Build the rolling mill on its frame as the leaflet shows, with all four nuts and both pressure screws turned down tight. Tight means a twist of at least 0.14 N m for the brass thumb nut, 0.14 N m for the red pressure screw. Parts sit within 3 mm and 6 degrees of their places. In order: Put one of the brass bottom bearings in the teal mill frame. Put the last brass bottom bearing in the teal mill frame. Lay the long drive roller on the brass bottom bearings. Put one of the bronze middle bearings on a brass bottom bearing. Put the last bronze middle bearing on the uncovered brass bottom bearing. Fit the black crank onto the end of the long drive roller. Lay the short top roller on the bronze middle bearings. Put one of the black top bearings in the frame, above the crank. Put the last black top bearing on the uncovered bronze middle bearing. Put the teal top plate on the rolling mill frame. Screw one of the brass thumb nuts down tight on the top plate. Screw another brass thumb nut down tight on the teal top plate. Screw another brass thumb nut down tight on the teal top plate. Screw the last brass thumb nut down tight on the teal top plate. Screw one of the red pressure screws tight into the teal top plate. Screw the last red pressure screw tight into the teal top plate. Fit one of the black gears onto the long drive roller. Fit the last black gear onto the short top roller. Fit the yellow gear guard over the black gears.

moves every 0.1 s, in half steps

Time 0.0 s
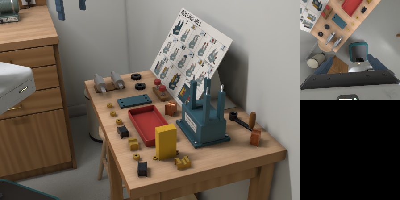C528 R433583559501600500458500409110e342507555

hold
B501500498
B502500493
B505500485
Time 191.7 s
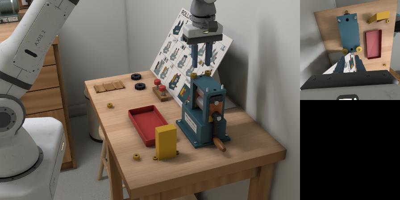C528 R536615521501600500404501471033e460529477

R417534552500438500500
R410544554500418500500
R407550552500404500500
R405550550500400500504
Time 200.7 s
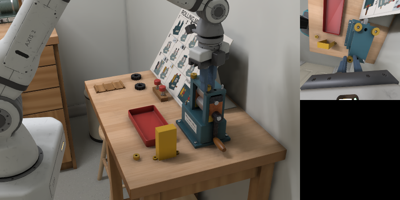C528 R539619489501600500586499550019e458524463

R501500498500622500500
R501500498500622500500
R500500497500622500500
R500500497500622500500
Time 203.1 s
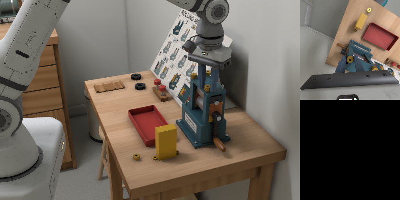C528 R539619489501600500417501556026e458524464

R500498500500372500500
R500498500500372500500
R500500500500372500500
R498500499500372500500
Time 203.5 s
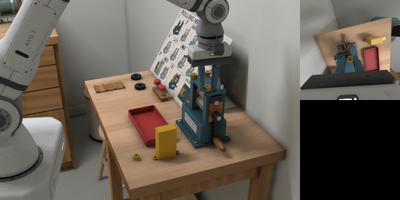C528 R539619489501600500405501470026e458524463

R500500497500372500500
R500498500499372502500
R500500500499372502500
R500500500500372500500
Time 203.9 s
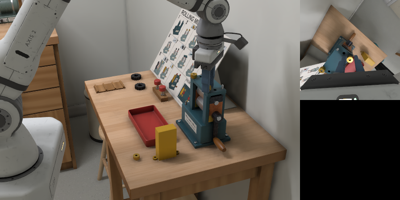C528 R539619489501600500464500407026e458524463

R500500500500372500500
R500498500500372500500
R499500502500372500500
R500500500500374500500
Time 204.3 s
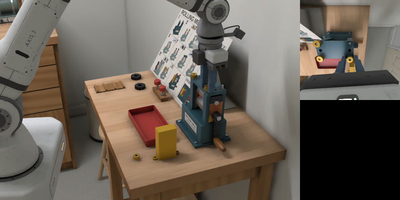C528 R539619489501600500550500413026e458524463

R500500500500372500500
R500500500500372500500
R500500500500372500500
R498498499498372499500
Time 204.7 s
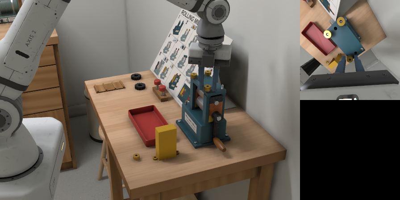C528 R539619489501600501599500485026e458524463

R500498500498372499500
R499500502500372500500
R500500500500374500500
R500500500500374500500
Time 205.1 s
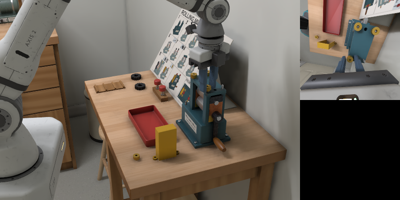C528 R539619489501600500574499567026e458524463

R500500500500372500474
R500500500500372500500
R500500500500388500500
R498498499500472500500
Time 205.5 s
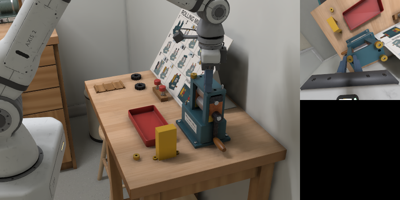C528 R539619489501600500503500600019e458524463

R498498499500562500500
R498498499500616500500
R498498499500628500500
R498498499500628500500
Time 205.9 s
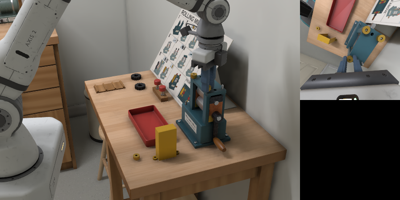C528 R539619489501600500572499569019e458524463

R500498500500628500500
R500498500500628500500
R500498500500628500500
R500498500500628500500
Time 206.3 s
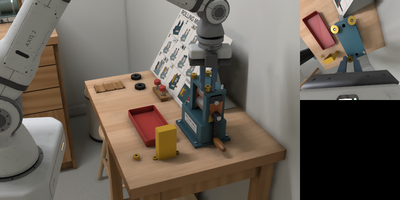C528 R539619489501600500599499487019e458524463

R500498500500628500500
R500498500500628500500
R500498500500628500500
R500498500500628500500
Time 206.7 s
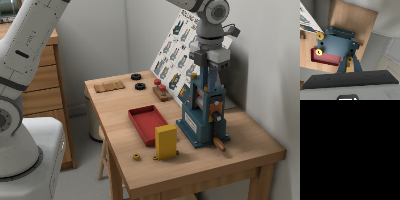C528 R539619489501600500552500415019e458524463

R501498498500628500500
R501498498500626500500
R501498498500628500500
R501498498500628500500
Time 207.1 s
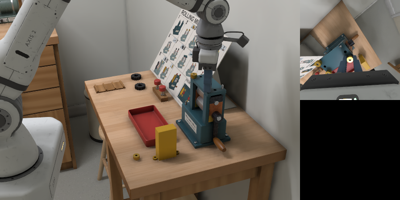C528 R539619489501600500466500406019e458524463

R501498498500628500500
R501498498500628500500
R500498497500628500500
R500498497500628500500
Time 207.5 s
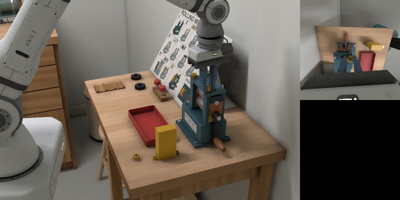C528 R539620489501600500405501468019e458524463

R500498497500628500500
R500498497500628500500
R500498497500628500500
R500498497500628500500
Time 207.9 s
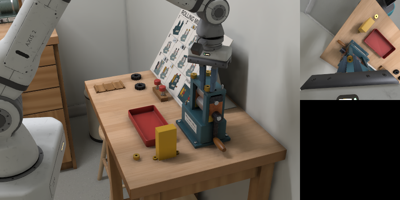C528 R539620489501600500416501554019e458524463

R498498499500620500500
R498498499500578500500
R498498499500532500500
hold
